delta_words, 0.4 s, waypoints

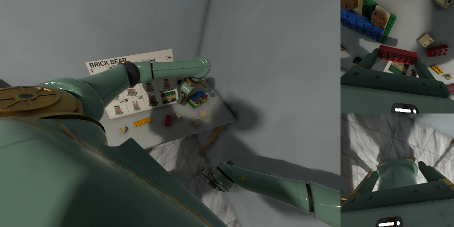R 205 678 62, 0 100 0, 77 0 -64, 110. L 79 472 456, -21 97 15, -61 -2 -79, 94. Base. Head 40 54. Camera 1314, 0 81 58, 100 0 0

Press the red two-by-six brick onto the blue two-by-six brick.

R right 0 L right 75 away 39 tipaway 1 cw 14 tipright 1 close 10 B500500500 E500500
